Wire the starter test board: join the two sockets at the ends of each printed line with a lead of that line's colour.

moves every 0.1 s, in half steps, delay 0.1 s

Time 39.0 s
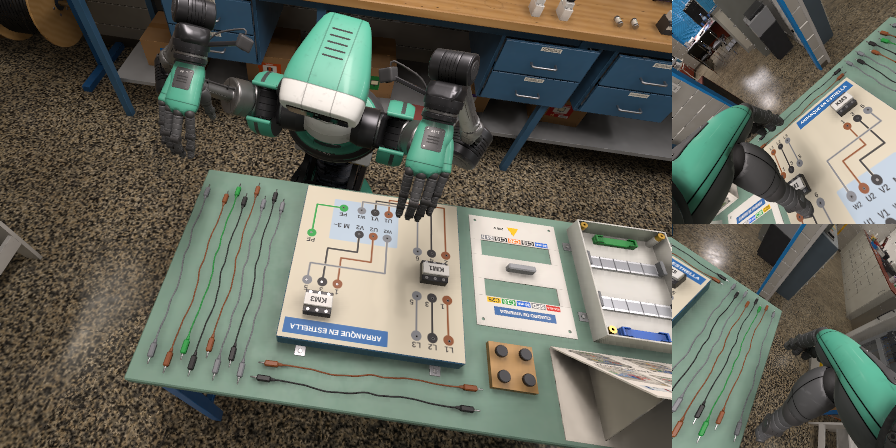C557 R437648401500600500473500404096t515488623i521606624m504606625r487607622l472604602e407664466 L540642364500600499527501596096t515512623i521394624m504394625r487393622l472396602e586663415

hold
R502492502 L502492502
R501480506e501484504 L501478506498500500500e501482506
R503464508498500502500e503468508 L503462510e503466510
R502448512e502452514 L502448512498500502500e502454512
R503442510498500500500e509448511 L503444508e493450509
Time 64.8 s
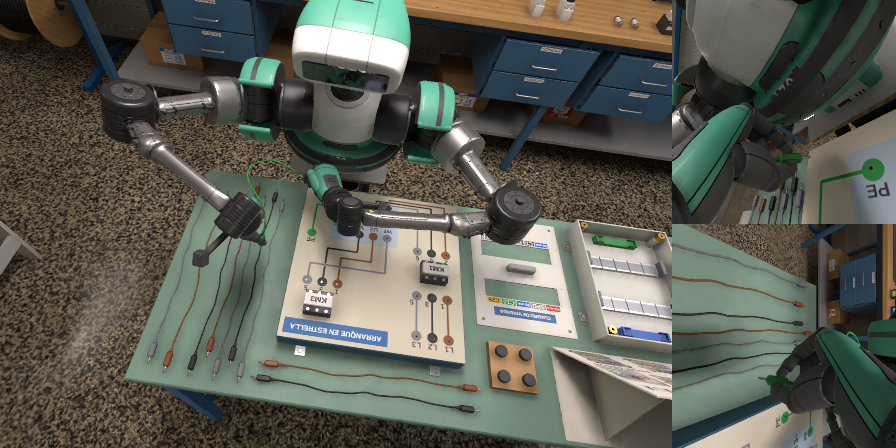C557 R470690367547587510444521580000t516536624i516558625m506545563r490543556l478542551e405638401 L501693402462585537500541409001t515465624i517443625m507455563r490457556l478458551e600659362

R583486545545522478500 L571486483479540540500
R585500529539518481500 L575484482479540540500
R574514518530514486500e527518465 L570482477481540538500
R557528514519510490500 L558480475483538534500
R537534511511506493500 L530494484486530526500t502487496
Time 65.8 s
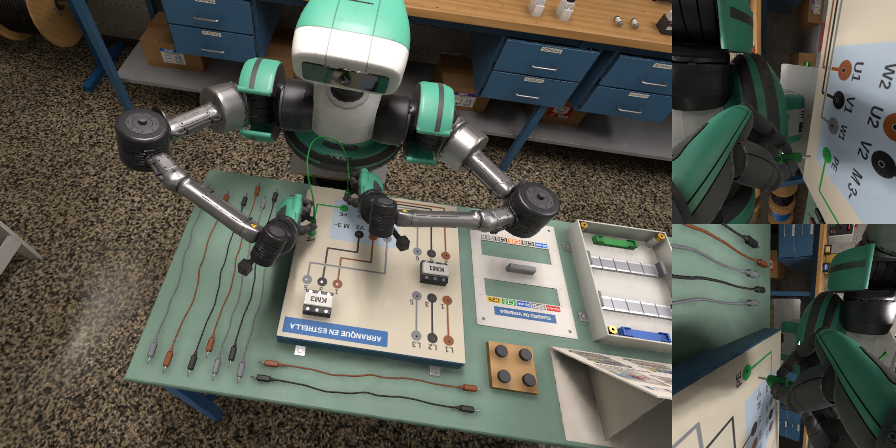C557 R495695378565570529461498592001t516536624i516559625m506545563r490543556l478542551e411645391 L517694398444572541446506416002t516465624i516443625m507455563r490457556l478458551e609664367

Rm500499502l501499502 Lm500501502
Ll501501501
Li501505498r500500501
hold
hold
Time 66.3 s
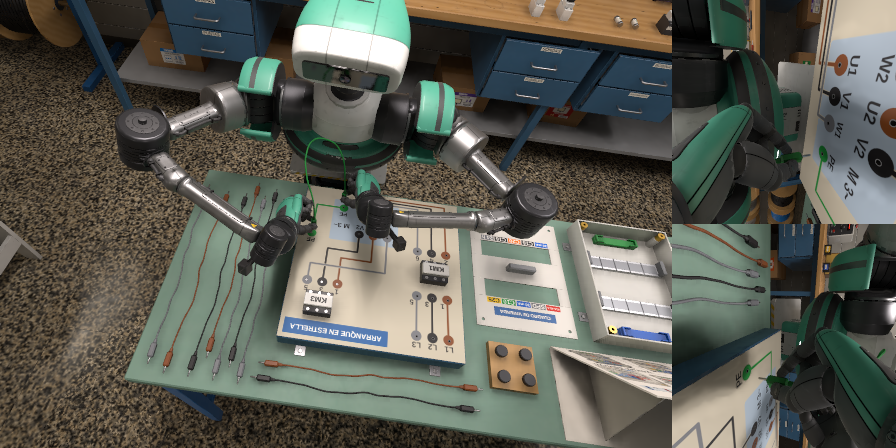C557 R495695378565570529461498592001t516536625i516559625m506544565r490542557l478541552e411645391 L517695398444572541446506416002t517466624i516443625m507456565r490458557l479459552e609664367

hold
hold
hold
hold
Lt499495498
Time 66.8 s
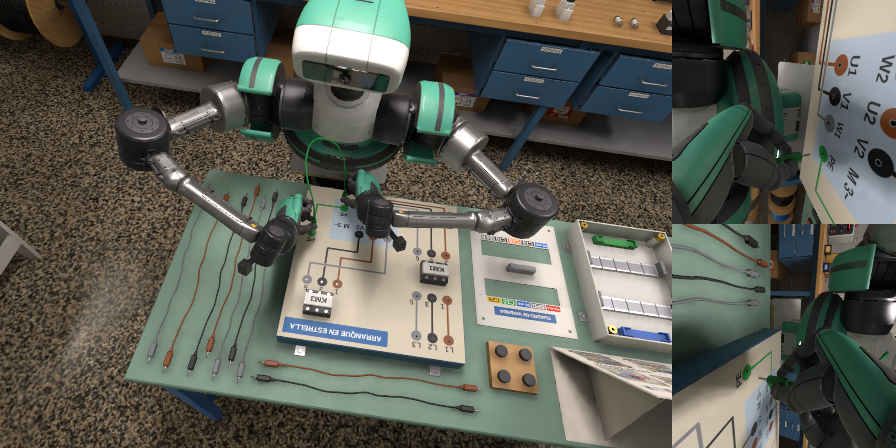C557 R495695378565570529461498592001t516536625i516559625m506544565r490542557l478541552e411645391 L517695398444572541446506416002t517466624i516443625m507456565r490458558l479459552e609664367

hold
hold
hold
R496514503 L502512498500500502500
R491528507 L503524496
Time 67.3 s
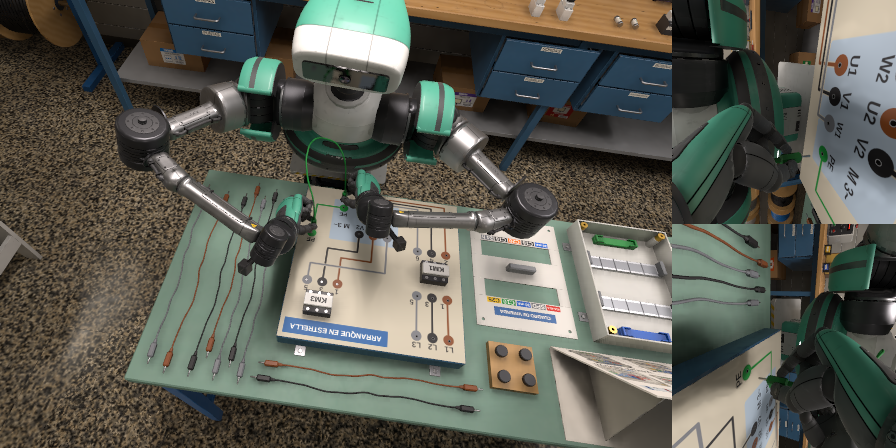C557 R495695378565570529461498592001t516536625i516559625m506544565r490542557l478541552e411645392 L517695398443572541446505416002t515466624i516443625m507456565r490458558l479459552e610664368

R491528505 L503524496500500502500
R496516501 L500512498
R500508500 L500508500
R500506500 L500508500
R500504500
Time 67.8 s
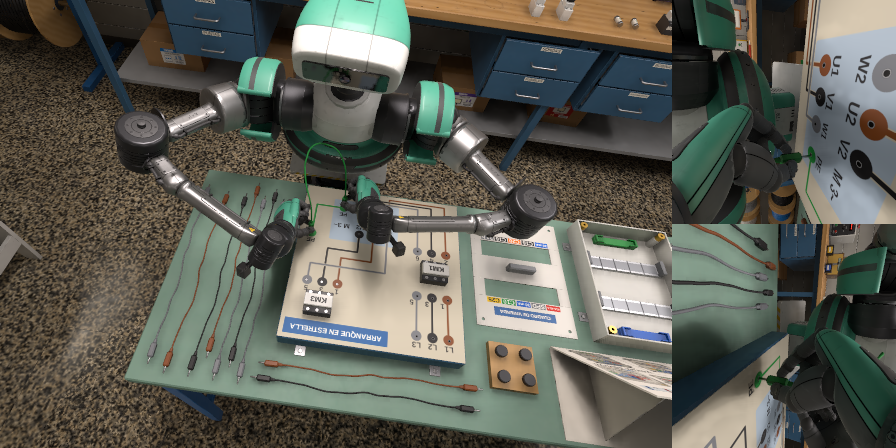C557 R493700379565570529461498592001t516536625i516559625m506544565r490542557l478541552e410647392 L517699397443571541446505416002t515466624i516443625m507456565r490458558l479459552e610666368

R500502500
hold
hold
hold
Rt502507498i501493498
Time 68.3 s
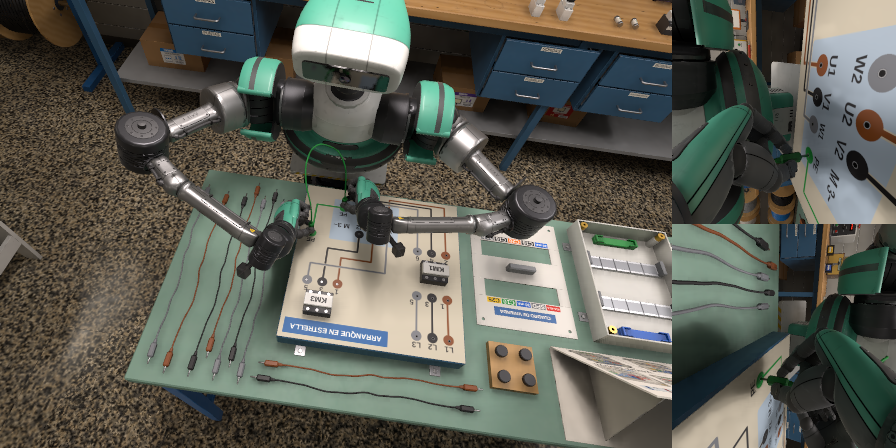C557 R493700379565570529461498592001t515536625i516559625m506544565r490542557l478541552e410647392 L517700397443571541446505416002t515466624i516443625m507456565r490458558l479459552e610666368

Rt502509497i501490497m500501499l500501499 L500500500
R500504500t502508497i501492497r500501499 L500504500
R500508498t502505498i501494498 L500508500
R500512498t501506498r500500501l501500500 L500512498
R500512498t500508498i501492498r500499500 L498512498t501494499i501506499
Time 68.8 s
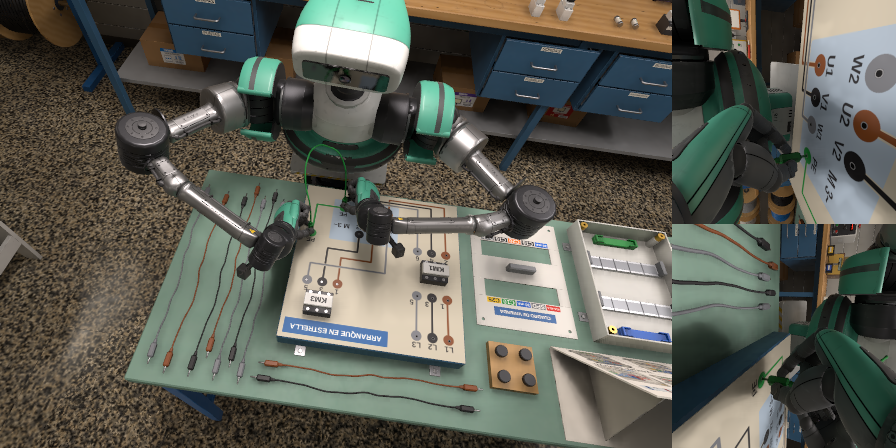C557 R493701379565570529461498592001t516536624i516559625m506545564r490543557l478542552e410648391 L517701397443571541446505416001t515465624i516442625m507456565r490458558l479459552e610667368

R502508500t500510497i501490497r500500499 Lt501493498i501508498r500500499
Rt501511496i502489496m500500499 L498504500t502491498i501510497m500499499l500499499
Rt502512496i502487495l500500499 Lt502490497i502511496
Rt502513496i502486495 Lt502489497i502512496m500499498r500499499
Lt503488496i503514495
